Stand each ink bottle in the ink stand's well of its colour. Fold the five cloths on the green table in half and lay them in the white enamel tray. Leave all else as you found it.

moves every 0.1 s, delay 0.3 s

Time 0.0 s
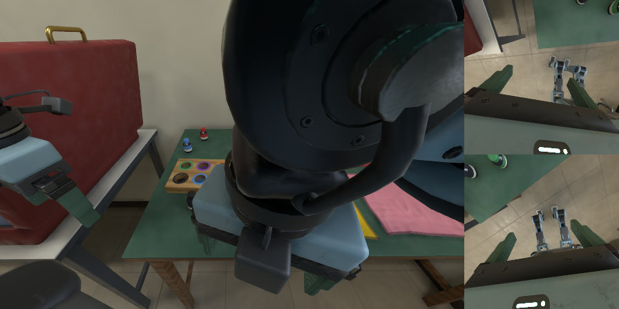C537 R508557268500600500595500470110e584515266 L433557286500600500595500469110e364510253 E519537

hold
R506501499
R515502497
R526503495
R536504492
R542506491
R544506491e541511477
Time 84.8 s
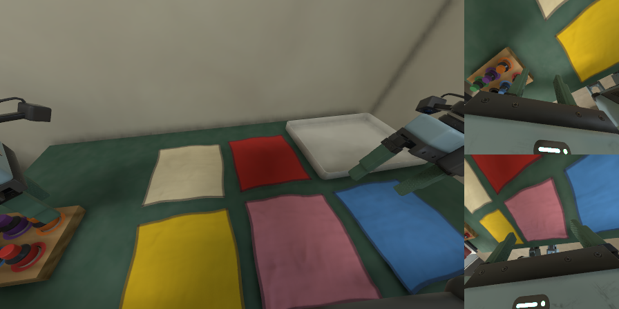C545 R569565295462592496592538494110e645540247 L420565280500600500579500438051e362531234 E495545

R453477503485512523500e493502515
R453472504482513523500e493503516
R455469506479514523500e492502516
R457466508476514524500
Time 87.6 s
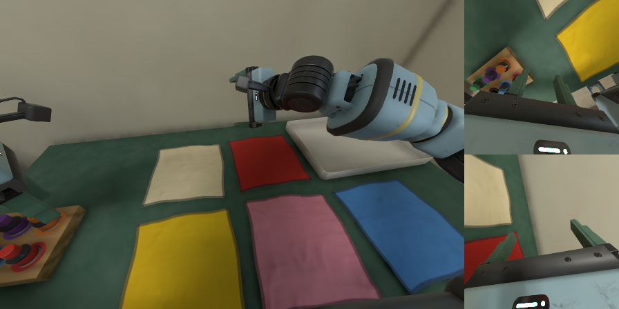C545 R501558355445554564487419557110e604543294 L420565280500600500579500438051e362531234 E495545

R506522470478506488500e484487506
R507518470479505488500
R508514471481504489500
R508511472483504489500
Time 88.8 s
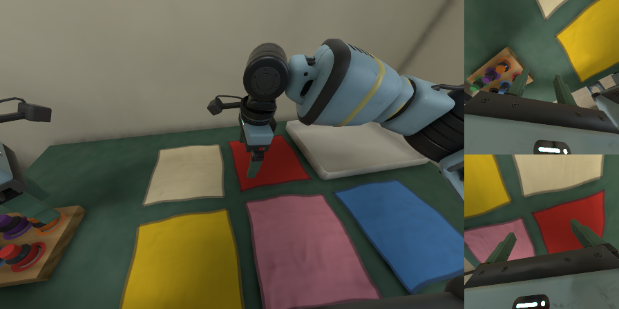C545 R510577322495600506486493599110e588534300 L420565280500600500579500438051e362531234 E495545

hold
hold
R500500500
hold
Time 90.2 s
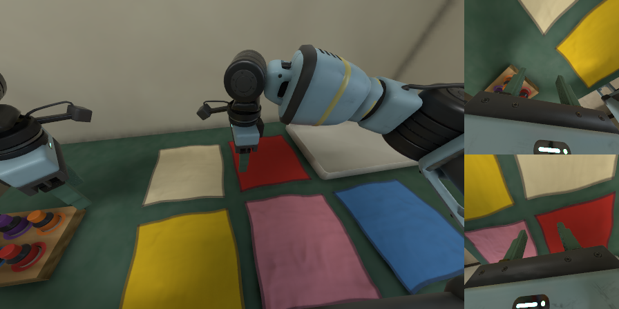C545 R505581323500600500486500599061e580535302 L425571292500600500567500426061e366532243 E495545

R480511515 L514519534501514500500
R481510515 L515518534501514500500
R481511514 L514519533500513500500
R480511514 L514519533500513500500
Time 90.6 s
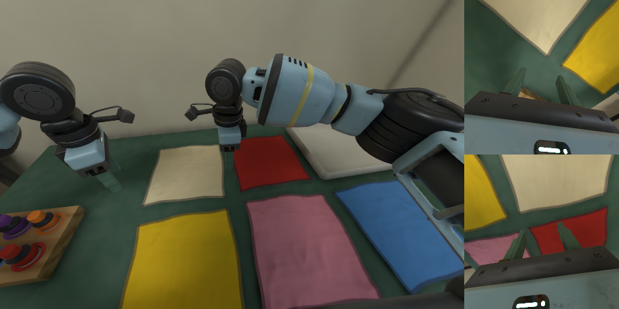C545 R496586329500600500486500599061e570537303 L431580308500600500550500414061e373534256 E495545

R480511514 L514519533501513500500
R482511514 L513519532501513499500
R484513512500501500500e478503496 L512519529501512499500
R487516509e480504497 L509521522501509500500
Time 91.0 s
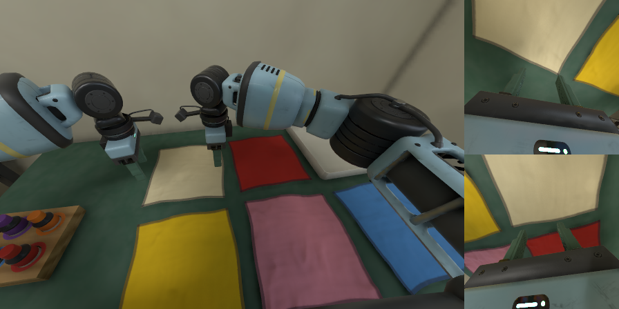C545 R488591336500600500486500599061e559540303 L437588323500600499532500405061e382538267 E495545

R491518507 L506522515501506500500
R495519503 L503520508
R498517501 L501517503500501500500e503504502
R500513500 L501513500
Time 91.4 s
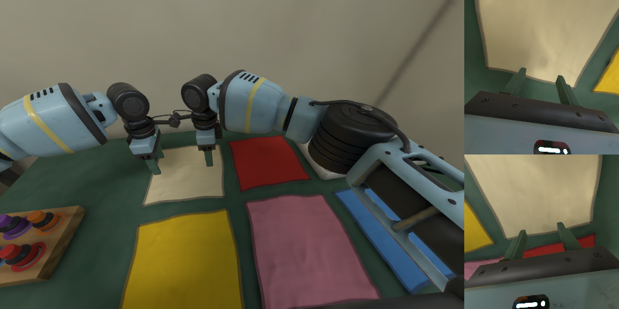C545 R481597340501600500487500599061e549541302 L441597334500600500516500401061e391542275 E495545

R500508500 L501507500
R500503500 L500504500
hold
hold
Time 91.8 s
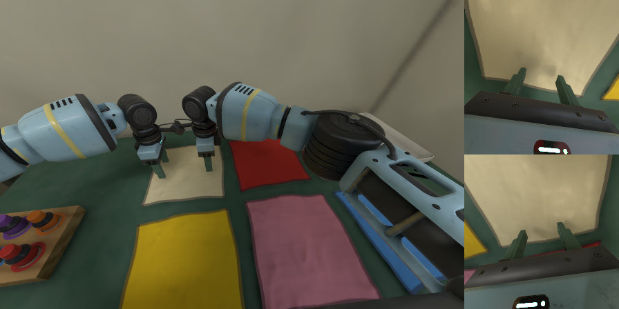C545 R480604341501600500486500599061e547545301 L442603336500600500514500401061e393545276 E495545

hold
R500501500 L499501500
R500502500 L499502500
R499504500 L499504500
R499506500500501500500 L499505501500501500500
R499506500 L499506501
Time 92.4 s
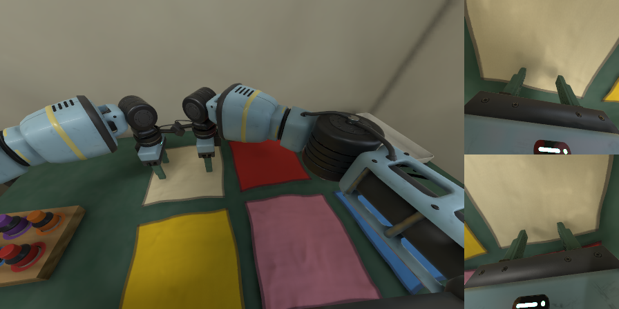C545 R480604341500600500486500599061e547546301 L442604336500600500514500401061e393545276 E495545

R500505500 L500505501
R500504500 L500504500
R500504501 L500504500
R500504501 L500504500
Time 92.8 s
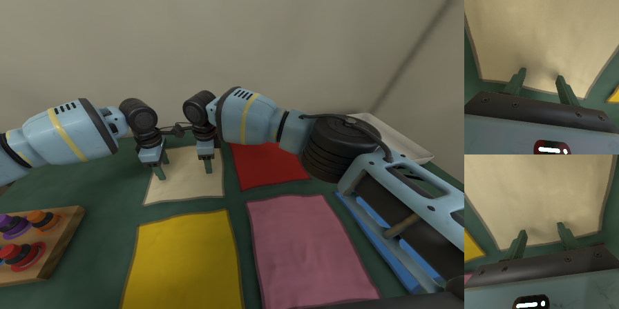C545 R480606341500600500487500599061e546547301 L441606336500600500513500401061e393546276 E495545

R500503500 L500503500
R500502500 L500503500
R500502500
hold
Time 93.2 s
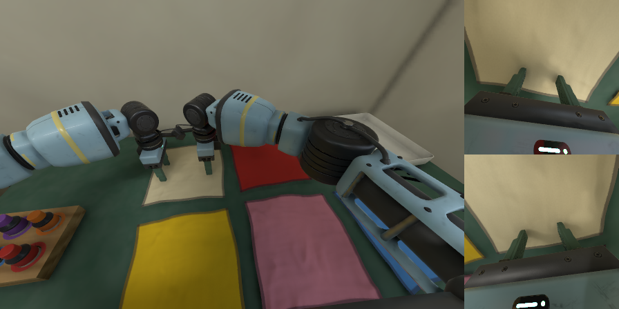C545 R480608341500600500487500599061e546548301 L441608336500600500513500401061e393547276 E495545

hold
hold
R500501501
R500502501
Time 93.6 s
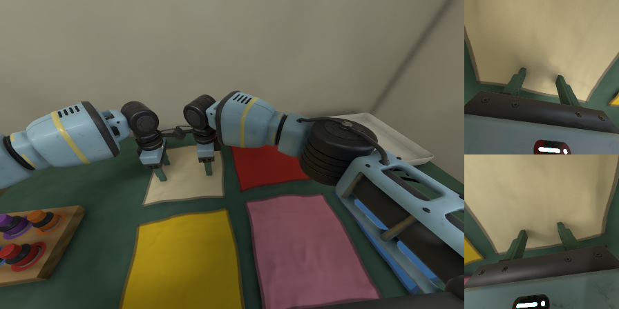C545 R480609341500600500487500599061e546549301 L441608336500600501513500401061e393547276 E495545

R500502500 L500502500
hold
hold
R500501500
R500503500
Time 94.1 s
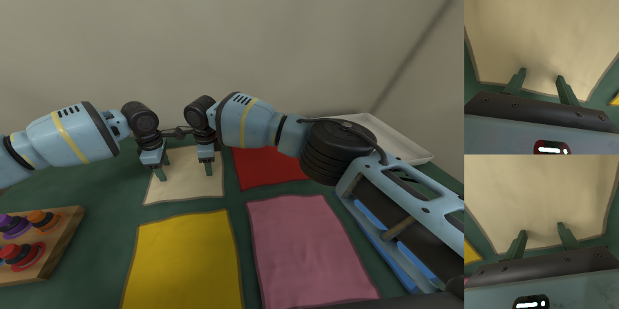C545 R480609341500600500487500599061e546549301 L441608336500600500513500401061e393547276 E495545

hold
hold
hold
R500501501
R500502501
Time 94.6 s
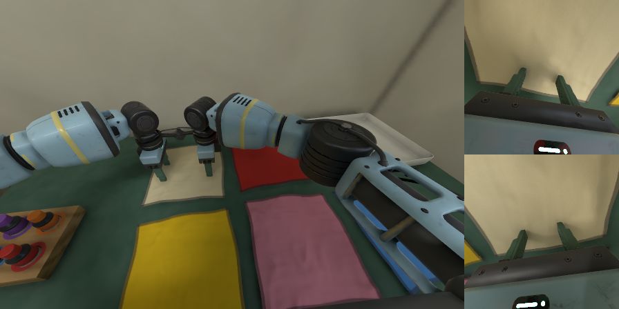C545 R480610341500600500487500599061e546549301 L441608336500600500513500401061e393547276 E495545

hold
hold
R500500500
hold
hold
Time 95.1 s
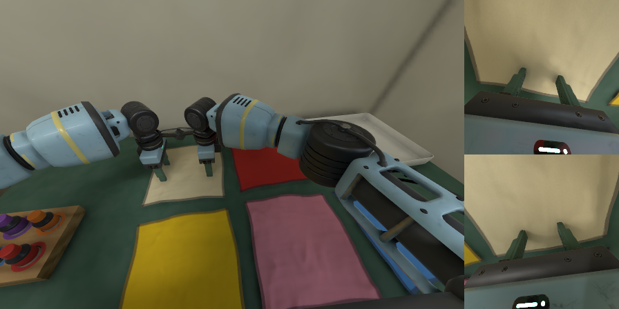C545 R480611341500600500487500599061e546550301 L441608336500600500513500401061e393547276 E495545

R500501500
R500502500
hold
hold
R500502500500500500493 L500502500500501500493
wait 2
L500502500500500500504
hold
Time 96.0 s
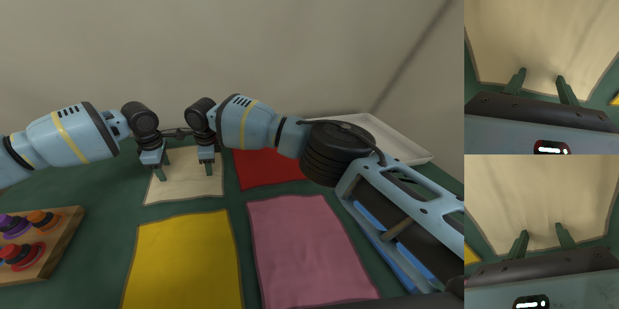C545 R480611341500600500487500599054e546550301 L441608336500600501513501401061e393547276 E495545

hold
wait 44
R500502501500500500494 L500502500500500500492
hold
hold
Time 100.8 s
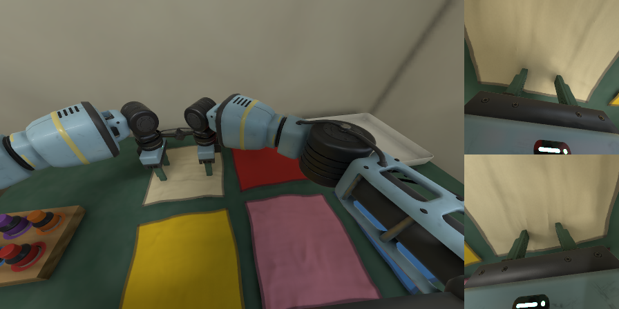C545 R480611341500600500487500599054e546550301 L441608336500600501513501401055e393547276 E495545

hold
R500502500500500500493 L500502500500500500494
hold
hold
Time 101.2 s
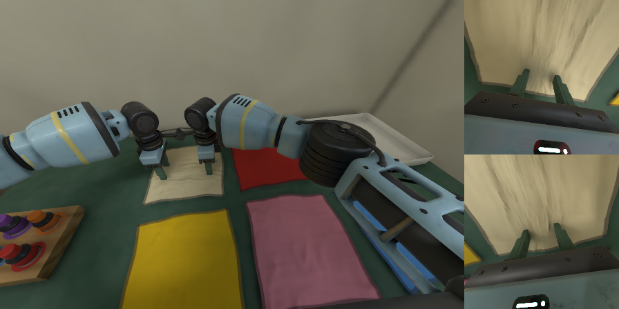C545 R480611341500600500487500599049e546550301 L441608336500600501513501401048e393547276 E495545

hold
R500502501500500500494 L499502501499500500494
hold
hold
hold
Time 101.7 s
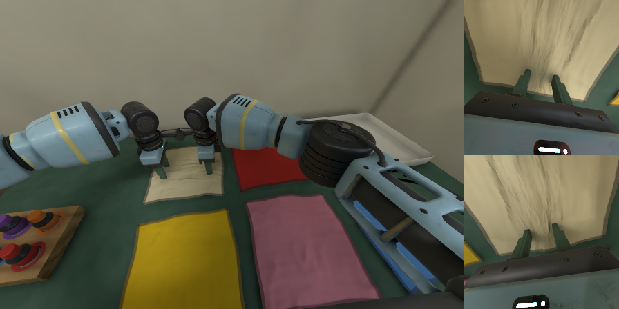C545 R480611341500600500487500599042e546550301 L441608336500600501513501401042e393547276 E495545

R500502500500500500494 L500502500500500500494
hold
hold
hold
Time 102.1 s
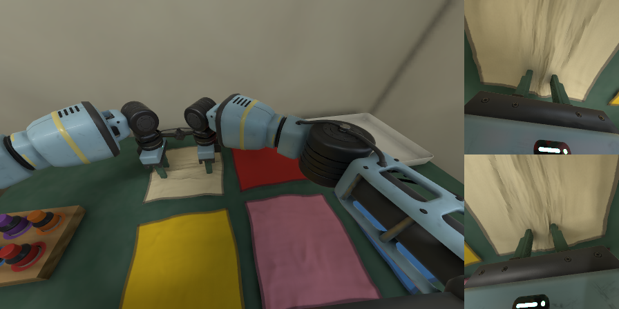C545 R480611341500600500487500599031e546550301 L441608336500600500513500401030e393548276 E495545

R500502501500500500493 L500502500500500500493
hold
hold
hold
R500502500500500500494 L500502500500499500494
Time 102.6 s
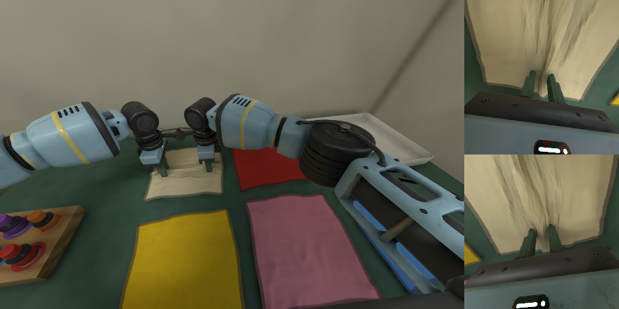C545 R480611341500600500487500599024e546550301 L441608336500600501513501401024e393547276 E495545

hold
hold
hold
R500502500500500500493 L499502500499500500493
hold
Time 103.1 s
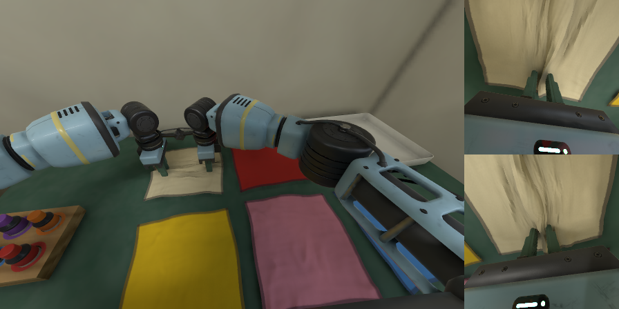C545 R480611341500600500487500599018e546550301 L441608336500600501513501401018e393548276 E495545

hold
hold
R500502501500500500497 L499502500500500501496
R500502501500500500504
hold
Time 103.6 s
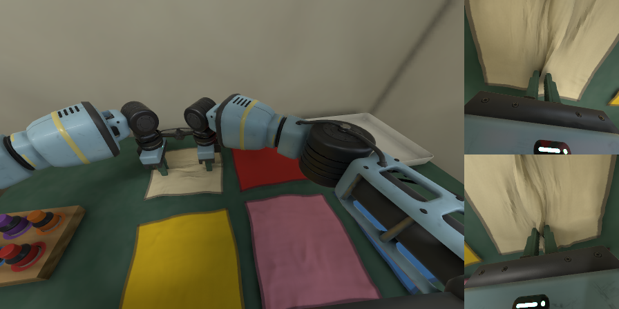C545 R480611341500600500487500599011e546550301 L441608336501600500513500401012e393548276 E495545

L499502501500500500500
R501502500500500500492 L499502501500500500497
R501502500500500500497
hold
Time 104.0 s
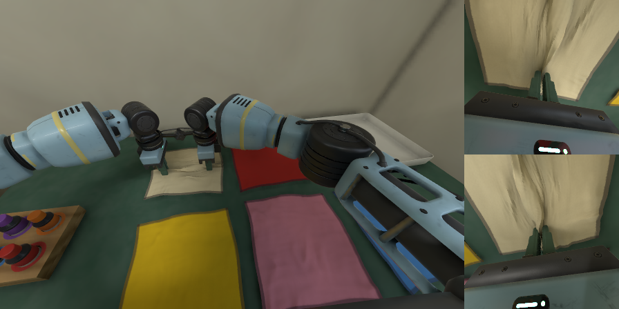C545 R480611341500600500487500599006e546550301 L441608336500600500513500401006e393548276 E495545

hold
R500502500499500500497 L499502501500500500497
hold
hold
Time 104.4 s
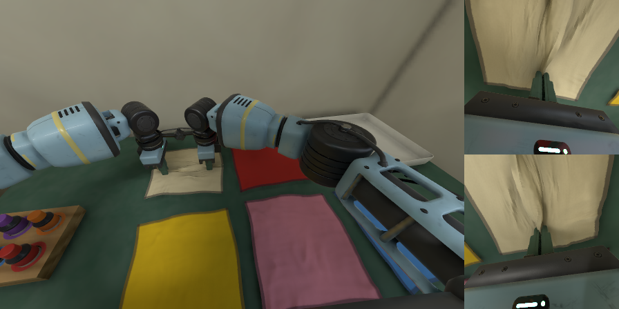C545 R480611341500600500487500599002e546550301 L442608336500600500513500401002e393548276 E495545

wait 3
R501501500 L499501501
R501499500 L499499501
R500495500 L499495501
R500491500 L500491501
R500488500 L500488500
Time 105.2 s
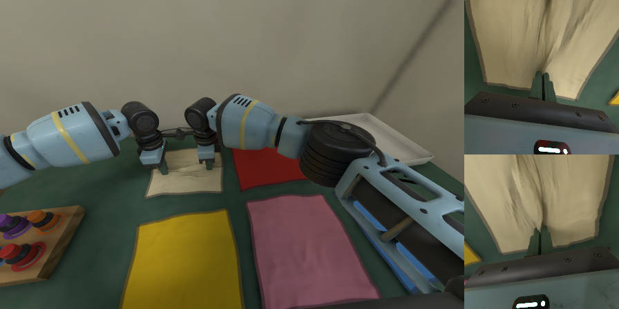C545 R480611341500600500487500599002e546550301 L442608336500600500513500401002e393548276 E495545

R500487500 L500487500
R500485500 L500485500
R500483500e502487500 L500483500
R500481500 L500481500
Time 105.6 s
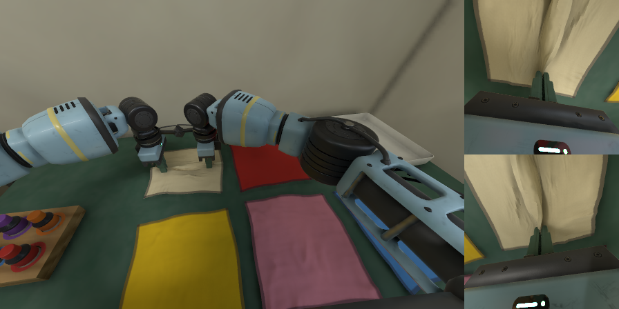C545 R480607341500600500487500599002e547548301 L441605336500600500513500401002e393546276 E495545

R500479500 L500480500
R500479499 L500479500
R500479500 L500478501e501486500
R500478500 L500478500
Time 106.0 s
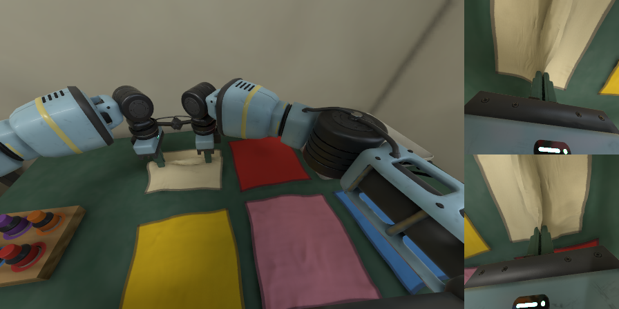C545 R480600341500600500487500599002e547544301 L441597336500600500513500401002e393543276 E495545

R500478500 L500478500
R500479500 L500479500
R500479500 L500478501
R500478500 L500479500
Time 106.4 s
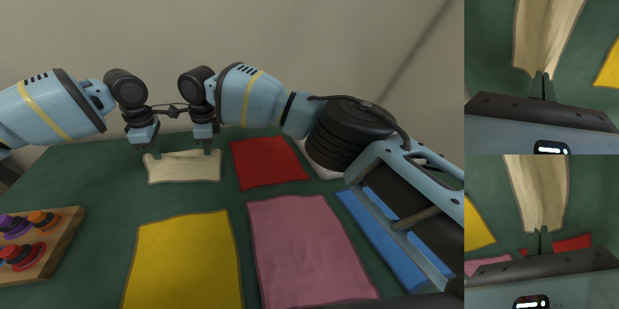C545 R480591341500600500487500599002e546539301 L441588336500600500513500401002e393538276 E495545

R500478500 L500479500
R500481499 L500480500
R500484499 L500484500
R500489500 L500489500
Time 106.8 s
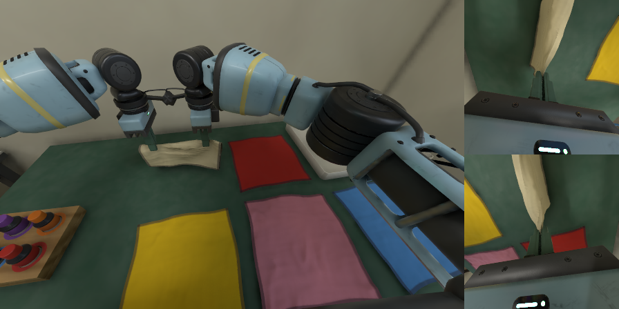C545 R480581341500600500487500599002e546534301 L441579336500600500513500401002e394534276 E495545

R500493500 L500493500
R500497500 L500497500
hold
hold
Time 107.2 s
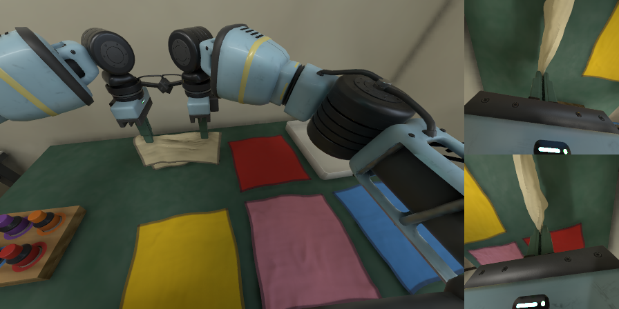C545 R480574341500600499488501599002e545531300 L441571336500600500513500401002e395531277 E495545

hold
L500500500
hold
hold
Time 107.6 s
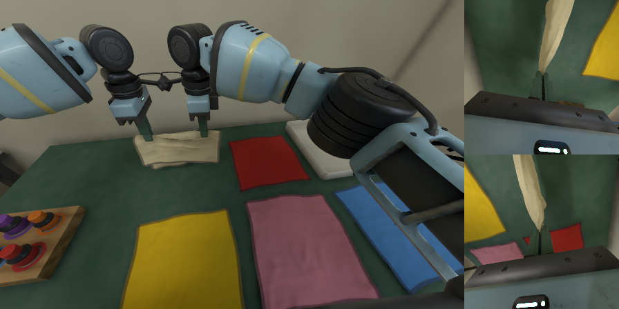C545 R480573341500600499488500599002e545530300 L441570336500600500513500401002e395531277 E495545

hold
hold
hold
hold
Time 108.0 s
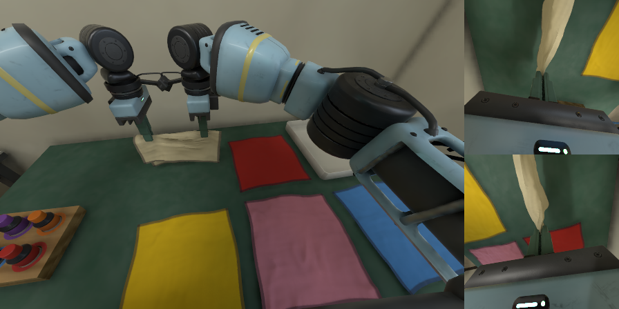C545 R480573341500600500487500599002e545530300 L441570336500600500513500401002e395531277 E495545

hold
hold
hold
hold
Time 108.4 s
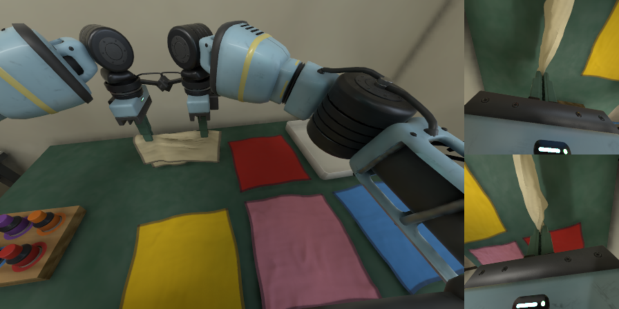C545 R480573341500600500488500599002e545530300 L441570336500600500513500401002e395531277 E495545

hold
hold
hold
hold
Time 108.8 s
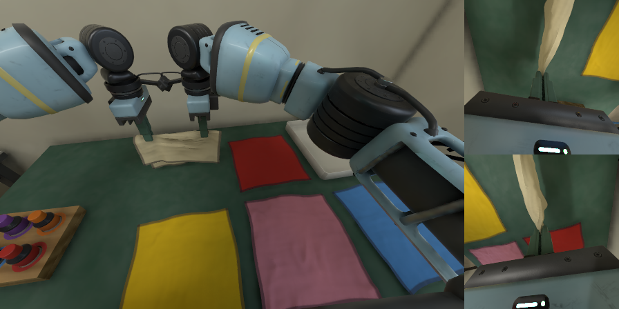C545 R480573341500600500488500599002e545530300 L441570336500600500513500401002e395531277 E495545

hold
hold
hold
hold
